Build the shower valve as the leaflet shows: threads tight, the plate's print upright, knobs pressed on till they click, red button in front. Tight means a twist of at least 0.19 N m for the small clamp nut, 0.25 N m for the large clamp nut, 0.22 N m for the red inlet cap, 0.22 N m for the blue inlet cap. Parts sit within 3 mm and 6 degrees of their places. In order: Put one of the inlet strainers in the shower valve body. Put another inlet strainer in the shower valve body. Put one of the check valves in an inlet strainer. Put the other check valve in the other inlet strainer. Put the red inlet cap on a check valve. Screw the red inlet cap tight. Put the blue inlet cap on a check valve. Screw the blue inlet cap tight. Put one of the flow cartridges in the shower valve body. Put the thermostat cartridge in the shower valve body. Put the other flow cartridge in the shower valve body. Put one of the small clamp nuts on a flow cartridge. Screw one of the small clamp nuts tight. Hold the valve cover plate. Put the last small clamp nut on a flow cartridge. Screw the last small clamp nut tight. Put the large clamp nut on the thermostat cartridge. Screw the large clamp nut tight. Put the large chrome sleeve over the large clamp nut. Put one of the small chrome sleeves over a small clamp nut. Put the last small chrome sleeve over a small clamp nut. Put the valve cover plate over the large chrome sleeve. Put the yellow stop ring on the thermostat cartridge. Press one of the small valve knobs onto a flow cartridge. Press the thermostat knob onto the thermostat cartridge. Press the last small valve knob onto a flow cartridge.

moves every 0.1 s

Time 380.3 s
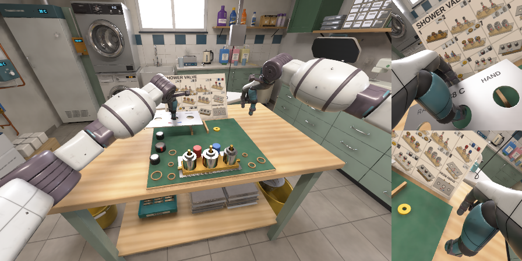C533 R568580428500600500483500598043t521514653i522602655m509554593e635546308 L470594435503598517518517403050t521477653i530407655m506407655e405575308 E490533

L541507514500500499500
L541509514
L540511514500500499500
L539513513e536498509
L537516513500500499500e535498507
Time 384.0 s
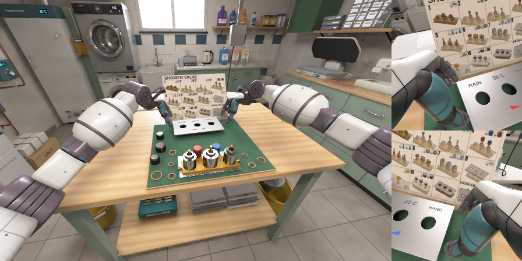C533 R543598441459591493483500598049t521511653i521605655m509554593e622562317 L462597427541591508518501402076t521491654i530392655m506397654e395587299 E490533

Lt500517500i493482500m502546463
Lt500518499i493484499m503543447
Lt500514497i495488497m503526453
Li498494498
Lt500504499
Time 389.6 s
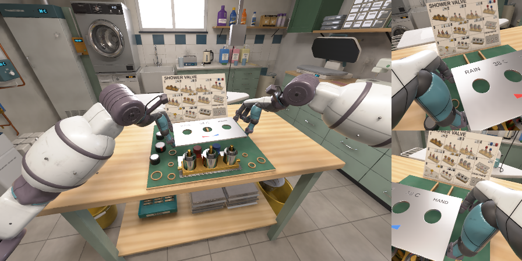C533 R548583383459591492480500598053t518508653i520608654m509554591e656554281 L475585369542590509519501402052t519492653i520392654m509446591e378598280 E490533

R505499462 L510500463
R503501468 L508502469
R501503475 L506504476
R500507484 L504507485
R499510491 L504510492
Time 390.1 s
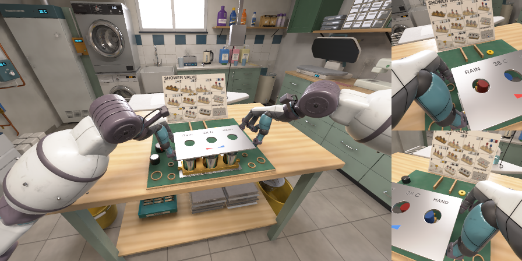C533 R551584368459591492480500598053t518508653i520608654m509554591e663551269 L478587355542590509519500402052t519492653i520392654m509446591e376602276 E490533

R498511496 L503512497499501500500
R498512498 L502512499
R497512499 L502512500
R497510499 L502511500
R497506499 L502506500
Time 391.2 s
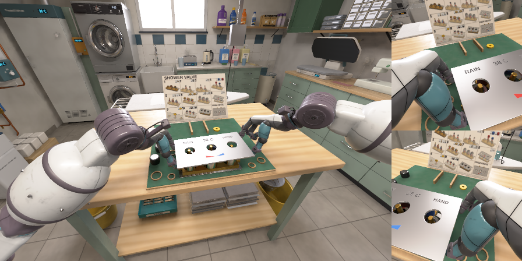C533 R551592366459591492481500598053t518508653i520608654m509554591e664552266 L478595353542591507518499402052t519492653i520392654m509446591e375606271 E490533

R496504493500501500500 L500504498
R497505495 L501504499
R498505498 L502504500
R498505499 L502505500
R497505499 L502505500
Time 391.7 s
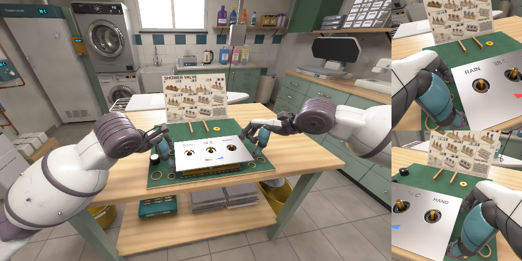C533 R551595364459591492483501599053t518508653i520608654m509554591e664552265 L477597353542591506517499401052t519492653i520392654m509446591e374607269 E490533

R497505499 L502505500
R497506499 L502506500
R498505499 L502505500
hold
L502501500500501500500
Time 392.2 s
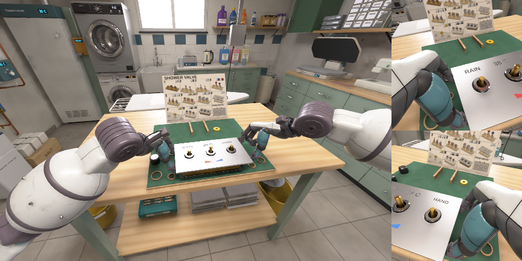C533 R551597364459591492483501599053t519508653i520609654m509554591e664553265 L477600353542591507517499401052t519492653i520392654m509446591e374608268 E490533

hold
L502500500
R500499500 L499500499i501500500m500500501
R506499502t502499500i501501500m500500501 L494499498t502501500i501498500
R509498502501500499500t502497500i501502500m500500502 L491498498500501501500t502503500i501497500
R509495502501500497500t501496500i500503500 L491495498500500503500t501504500i501496500m500500501
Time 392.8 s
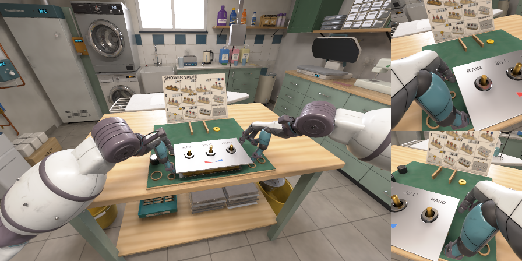C533 R553597365459591493483500598054t521507653i521609654m509554592e665552264 L475600352541591506516499401054t521493653i521391654m509446592e373608266 E490533

R506491501502500493500t501497500 L493491499499499507500
R505488501502499489500 L495487500498499512500
R505485501503499486500 L496484500497500515500
R505482502503500484500 L495483500497500516500
R504481501503500484500 L495482499498499516500e505465529
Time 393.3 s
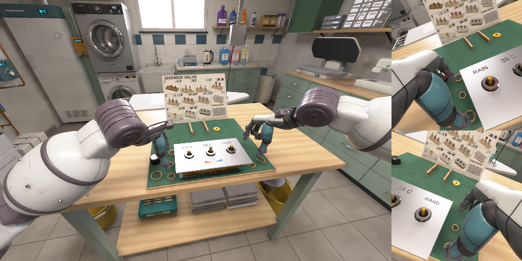C533 R557590365479598496482500598058t521505653i521611654m509554593e663552269 L471593352521598503517500401058t521496653i522388654m509446593e374597277 E490533

R503482501503499485500 L496482499498499515500e501457527
R504485501503500487500 L496485499498499513500e499459522
R503490501502500490500 L497489499498500510500e499468516
R501495500501500494500 L499494499498500506500e500479510
L499497500
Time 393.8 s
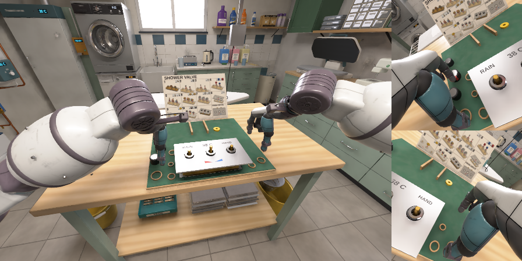C533 R560584366499600501482499598058t521505653i521611654m509554593e660552276 L468586351500600500518500402058t521496653i522388654m509446593e374579287 E490533

R500499500500500499500
hold
hold
Rt500499500i500501500
Rt500495500i500506500
Rt500489500i500511500
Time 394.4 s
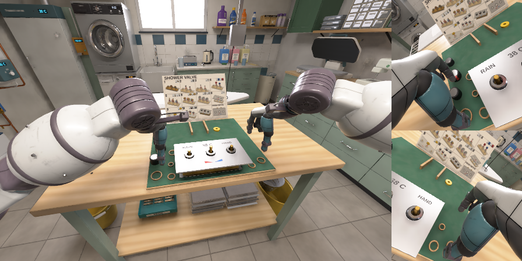C533 R560584366499600501482499598062t521502653i521615655m509554593e659552276 L468586351500600500518500402058t521496653i522388654m509446593e374579287 E490533

Rt500485499i501511500
Rt500487498i501512498
hold
hold
hold
hold
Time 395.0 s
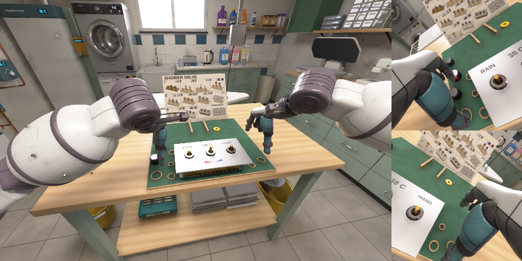C533 R560584366499600501482499598085t521487652i522629653m509554593e659552276 L468586351500600500518500402058t521496653i522388654m509446593e374579287 E490533

hold
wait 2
L490497501500501500500e487489493
L478493502500502500500e475478485
L465487502500502500500e469479478
R498500501t500508502i499491502 L457484502500503499500e469486472
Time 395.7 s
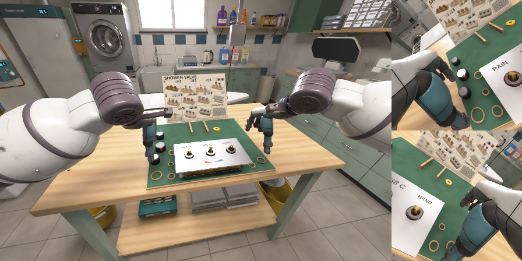C533 R560584366499600501482499598085t521487652i522629653m509554593e659552276 L457582352500600500515500401058t522496653i522388654m509446593e366572282 E490533

R495503509500498500500t500511502i499488502 L453483503500503499500e469489468
R491506520500497500500t500514501i500486501 L452483503500503500500e470488467
R486509531500496500500t500512500i500488500 L452484504500503500500
R482511539500496500500t500510500i500490500 L452484504500503500500
R481513544500495499500t500510500i500490499e476511533 L451483504500503500500
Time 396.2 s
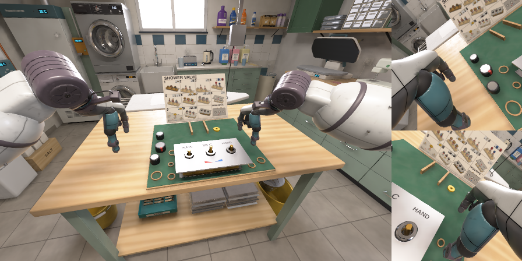C533 R553588381499600500475500597056t521505653i521609654m509554593e653556286 L431573353500600500509500400058t522496653i522388654m509446593e350566265 E490533

R480513544500495499500t500509498i500489493e475509532 L451483503500503500500
R480512544501495500500t501510492i502489488e473510531 L451483503500503500500
R480513544501495500500t502511485i503490484e473510529 L452483503501503500500
R480514545501495500500t502510482i501497492 L455484503501503500500
R480514545501495500500t501505490i501497493 L458485503500503500500
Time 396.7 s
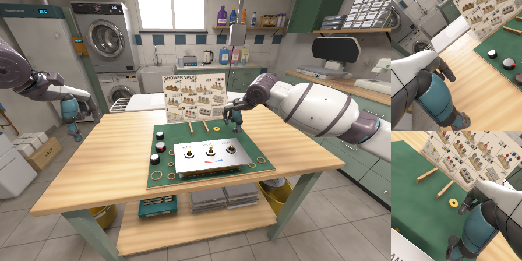C533 R542595405500600499465501594031t524522637i524594639m509554593e637561304 L405564355500600500503500400058t522496653i522388654m509446593e341561250 E490533

R480515544501494500500t501503494 L467489503
R480515544501494500500 L478493502500501500500
R482515542502495500500t501501498e468506523 L490497500
R484515538502496500500t500500499e470505520 L497499500
R488513528501497500500e476505515
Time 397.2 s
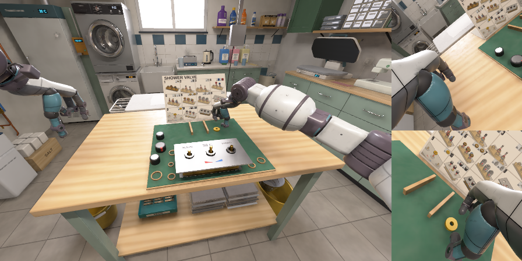C533 R532603427500600499456501590029t524524633i524592636m509554593e619566318 L397561356500600500501500400058t522496653i522388654m509446593e339559245 E490533

R492511518501498500500e485504509
R496505509 Le499497499
hold
hold
hold
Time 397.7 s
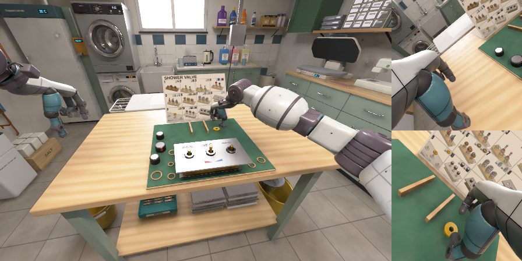C533 R530604431500600500455500589029t524524633i524592636m509554593e615566320 L397561356500600500501500400058t522496653i522388654m509446593e339558245 E490533

R501509500501500501500
R502517500502500501500
R502518500502500501500
R501513500
R500510499
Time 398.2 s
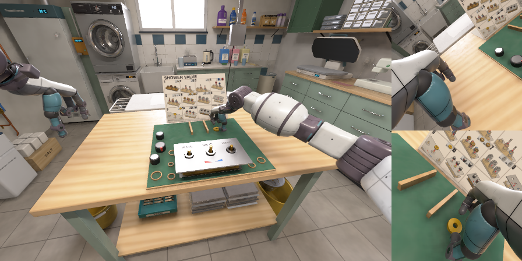C533 R531612431499600502455497589029t524524633i524592636m509554593e616570318 L397561356500600500501500400058t522496653i522388654m509446593e339558245 E490533

R500510499
R500509500
R500508500
R500505500
hold
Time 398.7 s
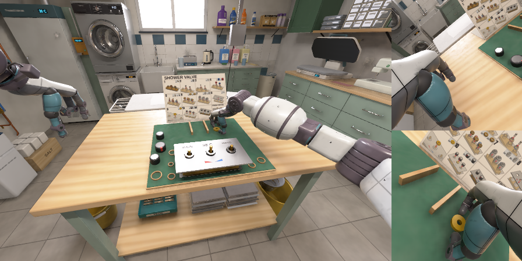C533 R531615431499600502455497589029t524524633i524592636m509554593e616572318 L397561356500600500501500400058t522496653i522388654m509446593e339558245 E490533

hold
R500501500
R500502500
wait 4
R500501500i500500499
hold
hold
R500501500t500501500i500499500
Rt500505500i501495500
Rt500508500i501492501
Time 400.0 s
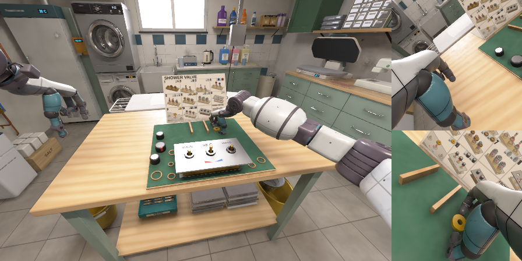C533 R531616431499600502455498589027t524525633i525591635m509554593e616572318 L397561356500600500501500400058t522496653i522388654m509446593e339558245 E490533

Rt500511500i501490501
Rt500510500i501490500
R500502501t500502501i500499500
R500503500t501499499i501497498m500500498
Rt501503497i501493496m500499496
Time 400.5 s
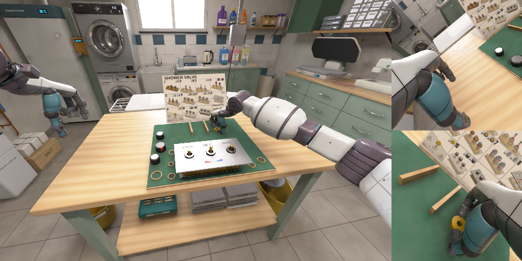C533 R531616431499600502455497589017t524532634i525585636m509554593e616572318 L397561356500600500501500400058t522496653i522388654m509446593e339558245 E490533

Rt501506496i502489495
R500503500m500500496
Rt501509497i502488496m500500496
R500503500m500500496
Rm500500496
